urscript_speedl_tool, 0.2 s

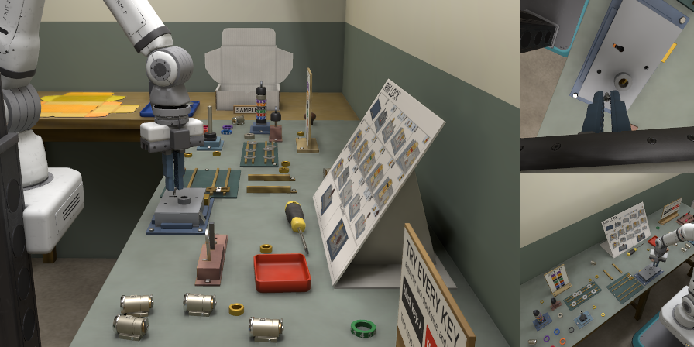R -166 369 1144, 0 100 0, 85 0 52, 8. Base. Camera 452, 0 29 96, 100 0 0

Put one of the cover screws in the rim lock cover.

speedl(in_tool([0.087, -0.028, 0.033, -0.01, -0.02, -1.03]), a=5)
rq_move(254)
set_base([0.000, 0.000, 0.00])
